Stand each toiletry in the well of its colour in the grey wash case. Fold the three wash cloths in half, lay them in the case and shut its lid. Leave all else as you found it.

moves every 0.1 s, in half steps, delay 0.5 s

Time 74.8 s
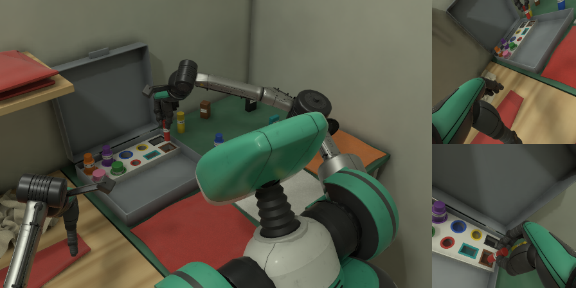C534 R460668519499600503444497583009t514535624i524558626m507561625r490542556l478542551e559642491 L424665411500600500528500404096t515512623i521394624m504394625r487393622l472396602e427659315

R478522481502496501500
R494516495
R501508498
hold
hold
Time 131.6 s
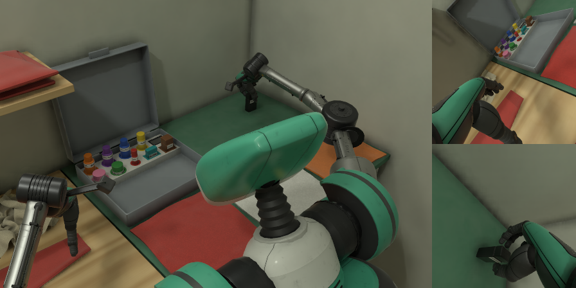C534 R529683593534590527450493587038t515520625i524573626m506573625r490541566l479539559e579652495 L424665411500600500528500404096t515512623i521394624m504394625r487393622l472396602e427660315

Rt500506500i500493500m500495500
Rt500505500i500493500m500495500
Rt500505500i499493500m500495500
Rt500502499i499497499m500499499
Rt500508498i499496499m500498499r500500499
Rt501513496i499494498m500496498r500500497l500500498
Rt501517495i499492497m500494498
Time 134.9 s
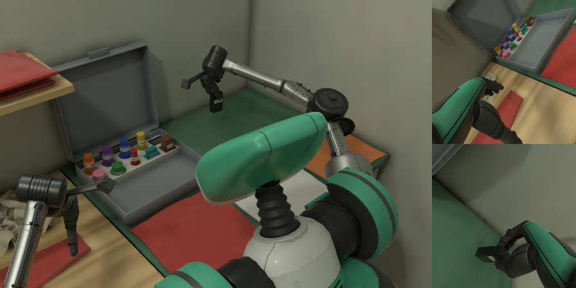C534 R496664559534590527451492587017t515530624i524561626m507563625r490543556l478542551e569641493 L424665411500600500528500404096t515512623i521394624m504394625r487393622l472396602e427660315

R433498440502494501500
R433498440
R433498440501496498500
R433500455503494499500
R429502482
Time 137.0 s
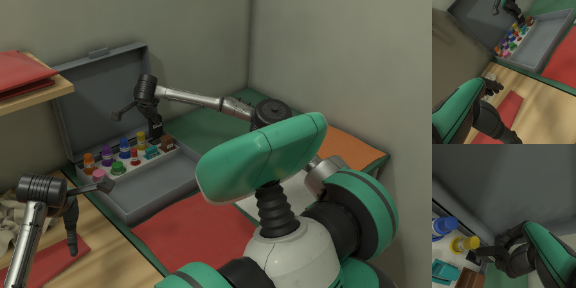C534 R451671532532589533442491581017t515530624i524561626m507563625r490543556l478542551e533642479 L424665411500600500528500404096t515512623i521394624m504394625r487393622l472396602e427660315

R501508498
R501512498
R500514500
R500514500
R500514500
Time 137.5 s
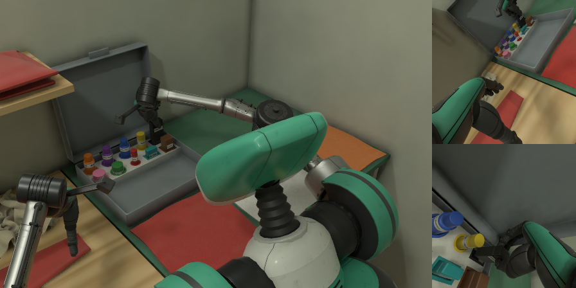C534 R452674533532589532440493580017t515530625i524561626m507563625r490543556l478542551e534643481 L424665411500600500528500404096t515512623i521394624m504394625r487393622l472396602e427660315

R501514498
R501512498
R500506500
R500504500
hold
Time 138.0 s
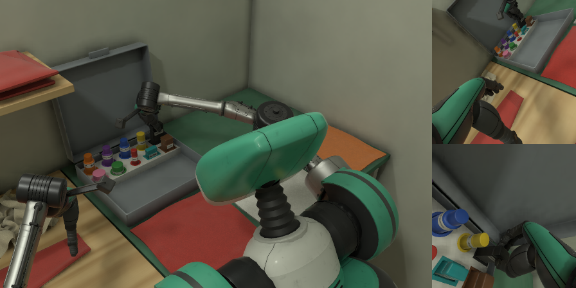C534 R452678533532589532440493580017t515530625i524561626m507563625r490543556l478542551e534645481 L424665411500600500528500404096t515512623i521394624m504394625r487393622l472396602e427660315

hold
Rt502512497i499493498m499496499
Rt501504499i500498499m500499499
Rt500499500i500501500m500501500
Rt500499500i500501500
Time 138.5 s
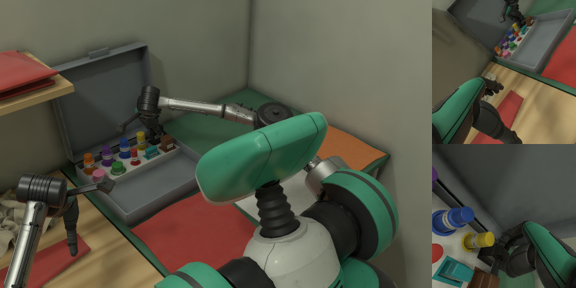C534 R452681533532589532440493580017t515530625i524561626m507563625r490543556l478542551e535646482 L424665411500600500528500404096t515512623i521394624m504394625r487393622l472396602e427660315

Rt500498500i500502500m500502500
Rt500498500i500502500m500502500
Rt500495500i500507500m500506500r500499501l500499501
Rt500496500i499506500m500504500r500499502
Rm500502500r500498506l500499504
Rt500500499r500499504l501499504
Rr500498506l501499506
Rr500499505
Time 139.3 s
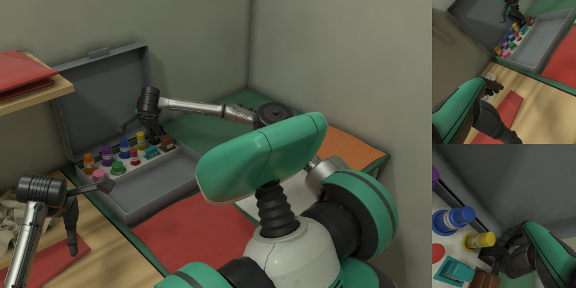C534 R451681533532589532440493580023t515527625i524564626m506566625r490543556l478542551e535646482 L424665411500600500528500404096t515512623i521394624m504394625r487393622l472396602e427660315

Rl500499504
Rr500500502l500500502
Rr500500501
R500498500
R501490498
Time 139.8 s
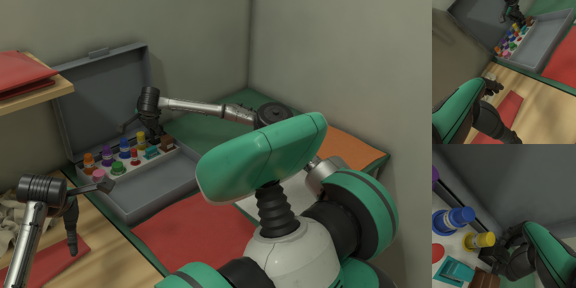C534 R452681533532589532440493580030t515524624i524570626m506569625r490540563l479539557e535646482 L424665411500600500528500404096t515512623i521394624m504394625r487393622l472396602e427660315

R501478498
R501458494
R503444488
R518446466493500506500
R534460445487500514500
R547472434483498518500
R551480429482498520500
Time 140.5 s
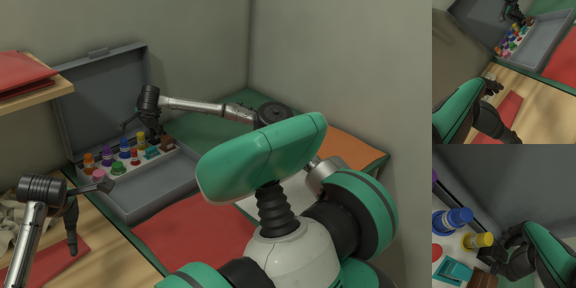C534 R452679533532589532440493580030t515524624i524570626m506569625r490540566l478539559e535645482 L424665411500600500528500404096t515512623i521394624m504394625r487393622l472396602e427660315

R552486427480498519500
R555492426478496518500
R556498427478494518500
R557502430478494518500
R557504430478494518500
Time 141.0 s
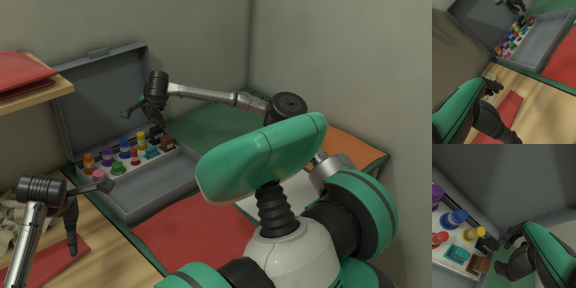C534 R457668523524594526440493580030t515524624i524570626m506569625r490540566l478539559e544640485 L424665411500600500528500404096t515512623i521394624m504394625r487393622l472396602e427660315

R557506430479494517500
R552506436482496516500
R545506446485496513500
R534504461487496509500
R521502474491498505500
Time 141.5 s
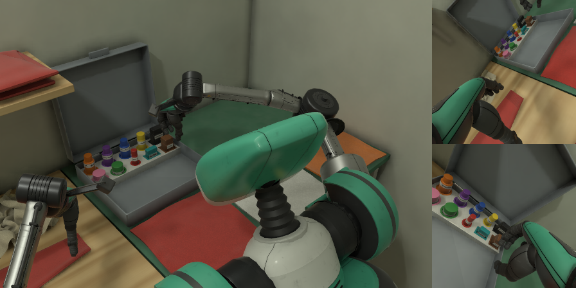C534 R470667503506599511437495578030t515524624i524570626m506569625r490540566l478539559e565642492 L424665411500600500528500404096t515512623i521394624m504394625r487393622l472396602e427660315

R510502489
hold
R501500498
hold
hold
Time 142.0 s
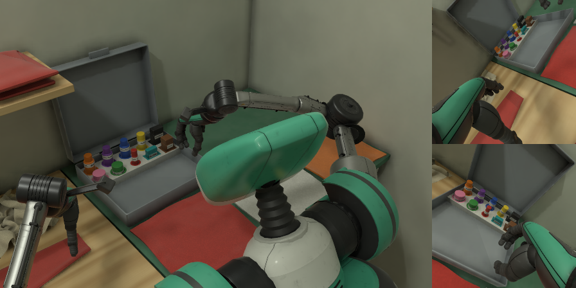C534 R482668488492600497435497576030t515524624i524570626m506569625r490540566l478539559e581647494 L424665411500600500528500404096t515512623i521394624m504394625r487393622l472396602e427660315

hold
R500500500 L500500500
Re505492498 L500502500
R500502500
Re509486495 Le508484488
Re509484495 Le511476485
R500498500499500502500e511478492 Le513470482
Re510482493 L501504498e512472484
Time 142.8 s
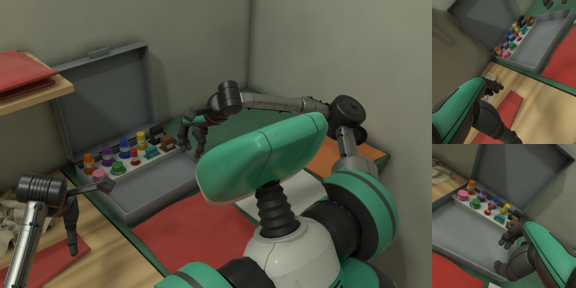C534 R483669486491599495434498576030t515524624i524570626m506569625r490540566l478539559e582647494 L424665411500600500528500404096t515512623i521394624m504394625r487393622l472396602e427660315

Re511476492 Le513468482
Re509472491 Le513462482
Re510470489 Le516458481
R502502501e510466489 Le516456481
Re510464487 Le515454483
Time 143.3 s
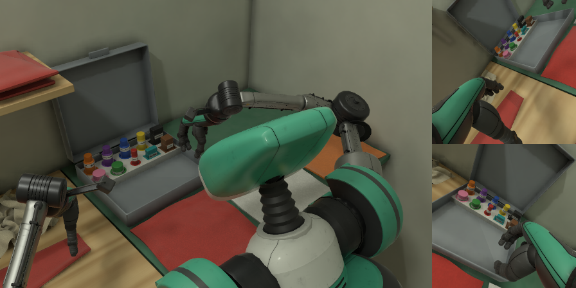C534 R483669486491599494434498575030t515524624i524570626m506569625r490540566l478539559e583643493 L424665411500600500528500404096t515512623i521394624m504394625r487393622l472396602e429655312

Re508464488 Le514452484
Re506462487 L500502500e513452486
Re506462487 Le510454487
Re503464488 Le510456489
Re503466488 Le509458491
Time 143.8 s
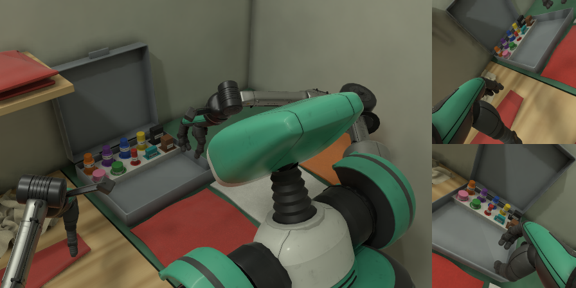C534 R483669486491599494434498575030t515524624i524570626m506569625r490540566l478539559e586636490 L424665411500600500528500404096t515512623i521394624m504394625r487393622l472396602e432646308

Re503468488 L501500498e508462493
Re501468489 Le508464493
Re501470489 Le507466494
Re501470489 Le506466496
Re499470488 Le505464498
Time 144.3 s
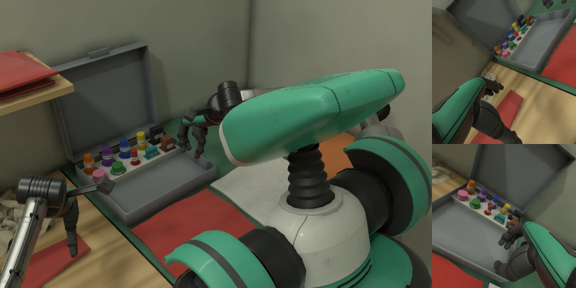C534 R483669486491599494434499575030t515524624i524570626m506569625r490540566l478539559e588626487 L424666411500600500528500404096t515512623i521394624m504394625r487393622l472396602e435633305

Re499466488 Le505462498
Re497466488 Le505462498
Re497468488 Le504462500
Re497466488 Le504462500
Re495468487 L501498498e504464500
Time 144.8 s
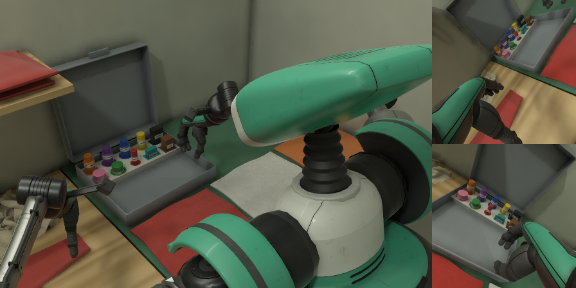C534 R483669487491599494434499575030t515524624i524570626m506569625r490540566l478539559e588618484 L424666411500600500528500404096t515512623i521394624m504394625r487393622l472396602e436624303

R500498500e495466487 Le504464502
Re494466489 Le504462502
Re494472489 Le503468504
Re495480491 Le504476502
Re497482492 L500498500e504480502
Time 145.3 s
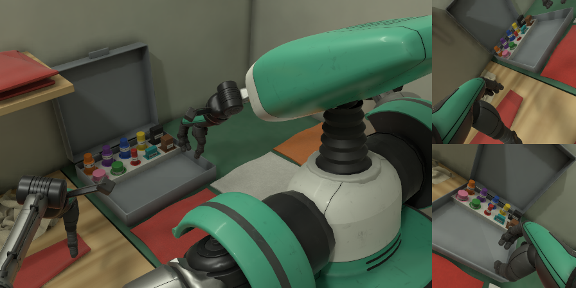C534 R483669486491599494434499575030t515524624i524570626m506569625r490540566l478539559e588609481 L424665411500600500528500404096t515512623i521394624m504394625r487393622l472396602e438614303

Le502484501
R500494500502500501500 L500496500
Re499490497 Le502488501
L500496500
hold
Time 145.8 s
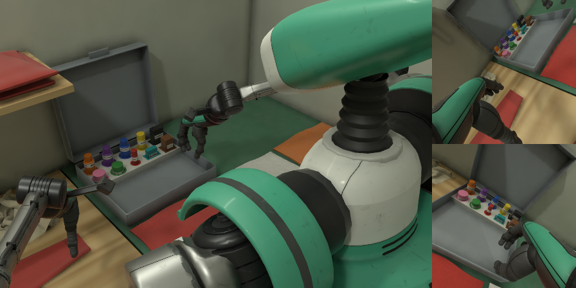C534 R482669486491599494434499575030t515524624i524570626m506569625r490540566l478539559e587601478 L424665411500600500528500404096t515512623i521394624m504394625r487393622l472396602e439606304

hold
hold
hold
hold
hold
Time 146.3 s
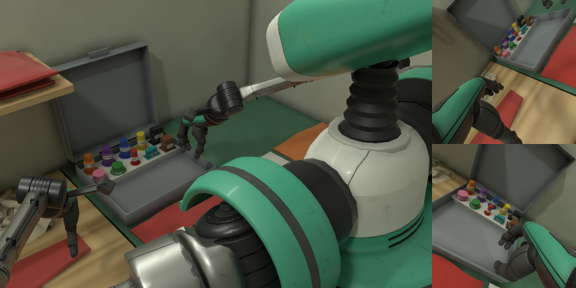C534 R482668487491599495434498575030t515524624i524570626m506569625r490540566l478539559e586598477 L424665411500600500528500404096t515512623i521394624m504394625r487393622l472396602e439602304

hold
Li501500500m501500500r500516501l500505502
Li502500500r500543492l502529507
Li502500500m502500500r502562465l506558491
Lr503547448l507558463
Ll505532455
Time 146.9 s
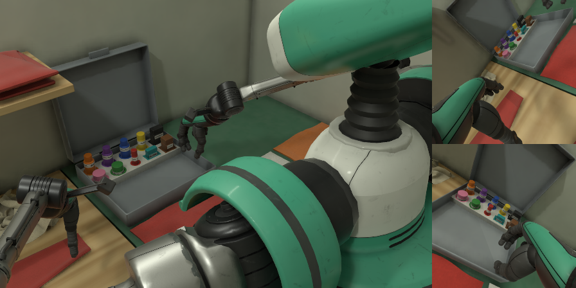C534 R483669486491599494434498575030t515524624i524570626m506569625r490540566l478539559e586599477 L424665411500600500528500404096t515512623i521394624m504394625r487393622l472396602e439603304

Ll501507470
Ll500499487
Rt500498500i500502499m500502500 Lt500499500i501505501m500502500r500500496
R504500495t500492500i500507499m500508500 L506500501t500493501i501510501m500507500
R509500491t500491501i500509500m500510500 L512502503500496500500t500489501i500514501m500512500
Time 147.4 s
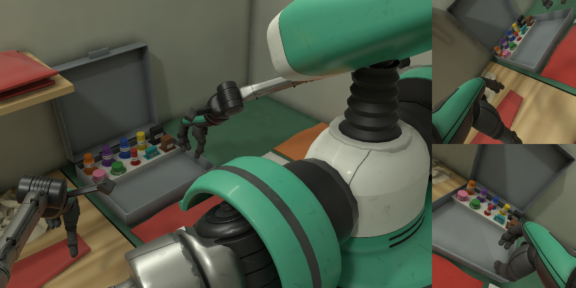C534 R483669486491599494434498575030t515524624i524570626m506569625r490540566l478539559e586599477 L424665411500600500528500404096t515512623i523394624m506394625r490460579l479461582e439603304

R515504483 L525506507503492499500t500485501i500512500m500512500
R522506473501500498500 L541508511503488499500t500487500i500511500m500512500
R529508463 L553512514503484499500t500488500i500511500m500512500
R533510458 L560514517503482499500t500493500i500505500m500512500
R536510457501500498500 L564514519502480496500t500494500i500505500m500505500
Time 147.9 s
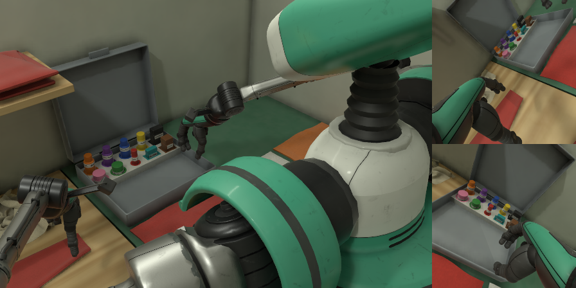C534 R483669486491599495434498575039t515520624i524574625m506574625r490540566l478539559e586599477 L425665411500600500528500404092t515508624i524403626m506399625r490460567l479461560e439603304

R536510455 L565514517502480496500t500495500m500504500
R536510457 L563514516504480497500t500494500i500504500r500499499l500500499
R534512456501498498500 L565516517504480497500t500501500i500501500m500501500
R535512454 L566516520504480497500t500499500m500501500
R536514455e516502499 L564516519503480499500t500501500e498530547
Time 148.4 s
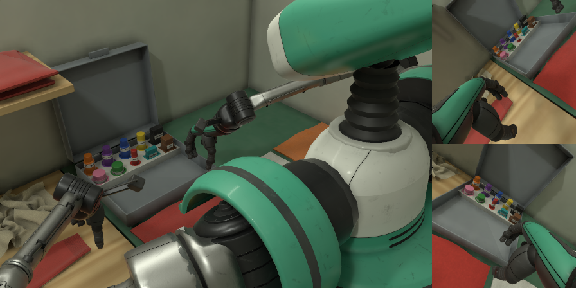C534 R490671477491599495434498575049t514515625i524579626m506580625r490540566l478539559e591599477 L437668414502600502540501409057t515490624i524418626m506418625r490460567l479461560e438605306

R535518459501500498500 L559518516501480498500t500499500
R532522460 L551518513504480497500
R529534463 L548532511502486496500
R525540470 L546542511
R520542476 L539548507
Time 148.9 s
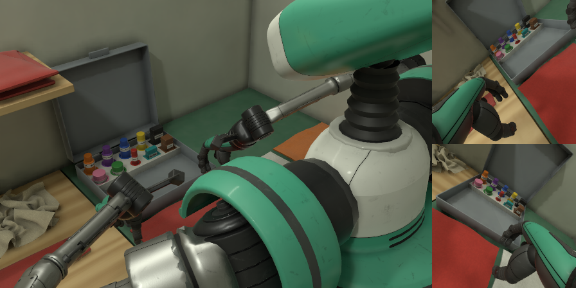C534 R499674466492600496434498575049t514515625i524579626m506580625r490540566l478539559e597601477 L454673419504600506557502418050t515486624i524421626m506420625r490459566l479461559e437612314

R515540483 L529546505
R510530487 L519536502
R506520492 L510522502
R504508497 L504510500
L501504498
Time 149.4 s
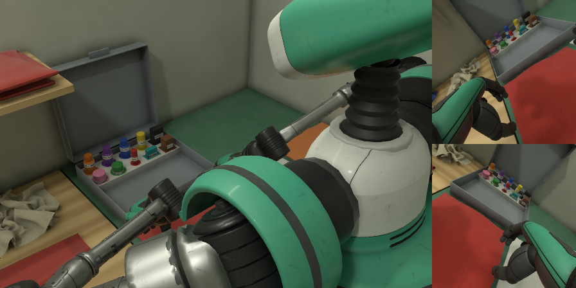C534 R507682457493600496434498575049t514515625i524579626m506580625r490540566l478539559e599605476 L467681422505600507566502425050t515486624i524421626m506421625r490459566l479461559e438621325

R500500500
hold
hold
hold
R500502500 L500502500
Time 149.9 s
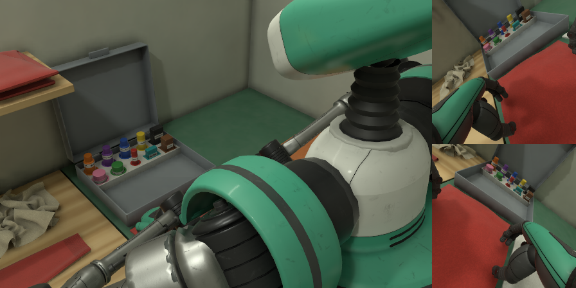C534 R508687454493600496434498575049t514515625i524579626m506580625r490540566l478539559e599608475 L470687423505600507566502425050t515486624i524421626m506421625r490459566l479461559e440626328

R500504500 L499504502
R502510501 L499510502
R502514501 L499514502
R503518499 L500520500
R503520499 L500522500e500502504
R502520501 L500520500500498500500
R502518501499500502500 L499516502
R501512498 L499512502
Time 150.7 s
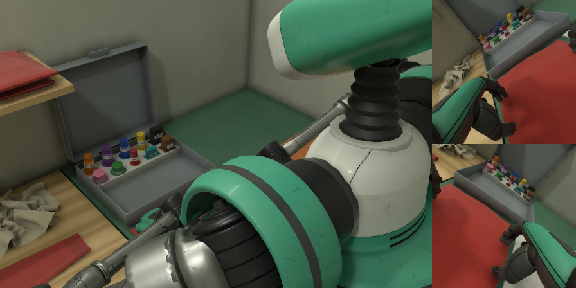C534 R508689454493600496434498575049t514515625i524579626m506580625r490540566l478539559e599609475 L470689423505600507566502425050t515486624i524421626m506421625r490459566l479461559e440627328

R500508500 L498510499
Rt501499499
hold
Lm501499500
Li500499500m501499501
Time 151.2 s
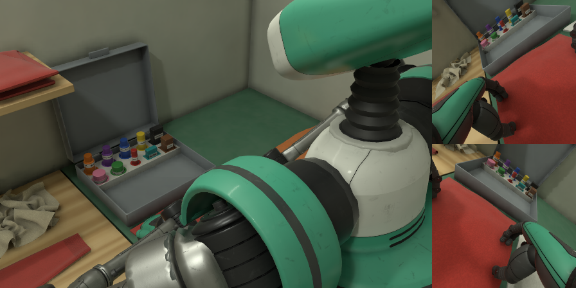C534 R509694454492600496434498575049t514515625i524579626m506580625r490540566l478539559e599611475 L470693423505600507566502425050t515486624i524421626m506421625r490459566l479461559e441628329

Rt501503501i500497500m500498501 Lt501497500i500503500m501502501
Rt501505501i500495500m500496501 L500506500t500495500i500505500m500504501
Ri500495500 L500504500i500505500m500505500
R502504501t501505500i500494500m500494500 Li500505500m500505500
Rt501506500i500494500 Lt500495500i500506500m500506500
